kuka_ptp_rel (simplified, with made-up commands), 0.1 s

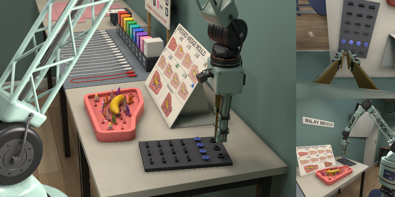R joints 68 35 114 0 31 -150, 287 -646 895, 0 -1 -100, 99 -14 0, 12. Torso joints 76. Base. Camera -959 -50 1653, 87 -25 -42, -28 -96 0

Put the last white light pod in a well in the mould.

PTP_REL {A1 -1.71, A2 -0.61, A3 -0.54, A4 0.05, A5 1.18, A6 1.26}
GRIP(0.0)
